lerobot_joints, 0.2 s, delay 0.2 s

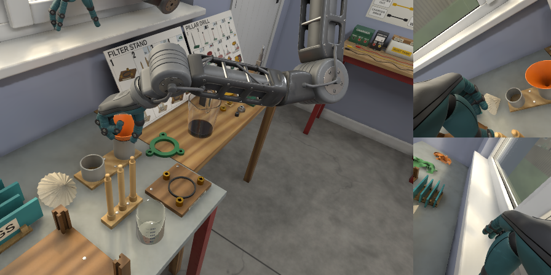R joints 1 22 -14 130 9 -90 24, 459 -209 1136, 0 0 -100, 100 0 0, 96, tips 15 -12 123, 21 106 124, 4 106 125, -13 107 122. L joints 10 33 -15 101 54 -70 -32, 510 232 1047, -1 0 -100, -65 76 0, 33, tips 15 -23 124, 24 -71 125, 7 -71 125, -10 -40 66. Torso joints 754. Base. Camera 714 735 1489, -53 -58 -62, -80 58 14
{"right_j1.pos": 1.3, "right_j2.pos": 21.6, "right_j3.pos": -13.5, "right_j4.pos": 129.7, "right_j5.pos": 8.9, "right_j6.pos": -89.5, "right_j7.pos": 23.7, "right_grip.pos": 100, "right_thumb_x.pos": 14.9, "right_thumb_y.pos": -12.0, "right_thumb_z.pos": 123.1, "right_index_x.pos": 21.1, "right_index_y.pos": 105.6, "right_index_z.pos": 124.2, "right_middle_x.pos": 3.9, "right_middle_y.pos": 106.3, "right_middle_z.pos": 125.3, "right_ring_x.pos": -12.6, "right_ring_y.pos": 106.7, "right_ring_z.pos": 121.6, "left_j1.pos": 10.2, "left_j2.pos": 32.8, "left_j3.pos": -14.9, "left_j4.pos": 101.0, "left_j5.pos": 54.1, "left_j6.pos": -69.6, "left_j7.pos": -32.4, "left_grip.pos": 35, "left_thumb_x.pos": 15.2, "left_thumb_y.pos": -22.6, "left_thumb_z.pos": 124.4, "left_index_x.pos": 23.6, "left_index_y.pos": -70.8, "left_index_z.pos": 125.2, "left_middle_x.pos": 6.7, "left_middle_y.pos": -71.2, "left_middle_z.pos": 125.1, "left_ring_x.pos": -10.1, "left_ring_y.pos": -39.7, "left_ring_z.pos": 65.9, "t1.pos": 753.5, "forward.pos": 0.0, "left.pos": 0.0, "turn_left.pos": 0.0}

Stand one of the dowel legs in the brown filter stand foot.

{"right_j1.pos": 1.3, "right_j2.pos": 21.6, "right_j3.pos": -13.5, "right_j4.pos": 129.7, "right_j5.pos": 8.8, "right_j6.pos": -89.5, "right_j7.pos": 23.7, "right_grip.pos": 100, "right_thumb_x.pos": 14.9, "right_thumb_y.pos": -12.0, "right_thumb_z.pos": 123.1, "right_index_x.pos": 21.1, "right_index_y.pos": 105.6, "right_index_z.pos": 124.2, "right_middle_x.pos": 3.9, "right_middle_y.pos": 106.3, "right_middle_z.pos": 125.3, "right_ring_x.pos": -12.6, "right_ring_y.pos": 106.7, "right_ring_z.pos": 121.6, "left_j1.pos": 9.5, "left_j2.pos": 33.4, "left_j3.pos": -18.3, "left_j4.pos": 94.2, "left_j5.pos": 62.4, "left_j6.pos": -68.2, "left_j7.pos": -50.7, "left_grip.pos": 35, "left_thumb_x.pos": 15.0, "left_thumb_y.pos": -21.8, "left_thumb_z.pos": 124.5, "left_index_x.pos": 23.7, "left_index_y.pos": -71.2, "left_index_z.pos": 125.3, "left_middle_x.pos": 6.8, "left_middle_y.pos": -71.7, "left_middle_z.pos": 125.3, "left_ring_x.pos": -10.1, "left_ring_y.pos": -39.5, "left_ring_z.pos": 65.9, "t1.pos": 753.5, "forward.pos": 0.0, "left.pos": 0.0, "turn_left.pos": 0.0}
